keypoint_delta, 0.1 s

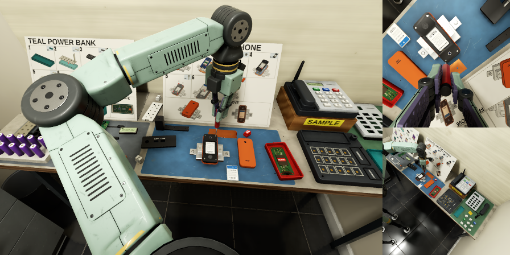R 84 377 438, 0 100 0, -69 0 72, 13. Base. Head 4 45. Camera 1321, 0 71 70, 100 0 0

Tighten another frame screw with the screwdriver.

R500499500491500510509500491 B500500500
